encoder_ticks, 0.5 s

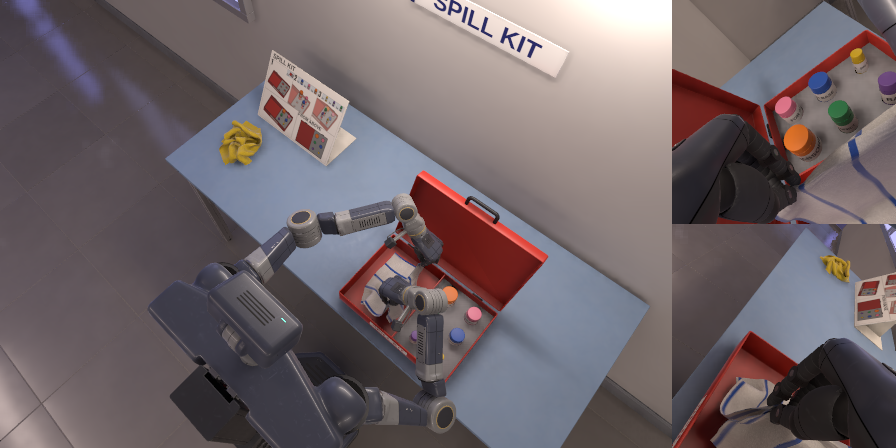R joints 42 56 -60 101 83 -94 -40, 421 -97 1020, 0 0 -100, 2 100 0, 0, tips 13 42 125, 23 53 126, 1 51 126, -13 47 122, -28 49 109. L joints -4 81 -66 36 95 -74 -54, 597 -95 1019, -1 0 -100, -4 100 0, 0, tips 11 -40 124, 21 -51 126, 1 -50 125, -13 -47 122, -27 -49 109. Torso joints 620. Base. Camera 29 -307 2393, 31 33 -89, 67 -74 -4
2526,2685,1366,3201,2997,980,1595,0,13,42,125,23,53,126,1,51,126,-13,47,122,-28,49,109,2005,2972,1297,2453,3127,1208,1433,0,11,-40,124,21,-51,126,1,-50,125,-13,-47,122,-27,-49,109,620,0,0,2048

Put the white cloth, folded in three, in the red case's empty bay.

2586,2585,1304,3181,2920,1008,1490,0,20,80,105,19,32,115,5,39,119,-13,47,122,-28,49,109,1963,2910,1307,2395,3103,1269,1379,0,20,-77,104,19,-28,115,5,-40,119,-13,-48,122,-27,-49,109,620,0,0,2048
